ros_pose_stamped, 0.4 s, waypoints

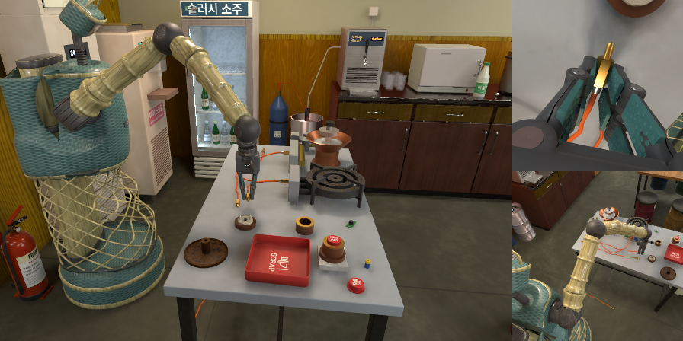R 775 -585 863, 0 0 -100, -100 1 0, 15. Camera 749 -1650 1448, 5 90 -43, 100 -5 0
pose: {position: {x: 0.7746, y: -0.5852, z: 0.8631}, orientation: {x: 0.703, y: -0.711, z: 0.000, w: 0.001}}
gripper: {position: 0.0152}

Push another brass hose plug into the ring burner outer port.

pose: {position: {x: 0.7848, y: -0.5763, z: 0.8904}, orientation: {x: 0.825, y: -0.565, z: 0.001, w: 0.001}}
gripper: {position: 0.0000}
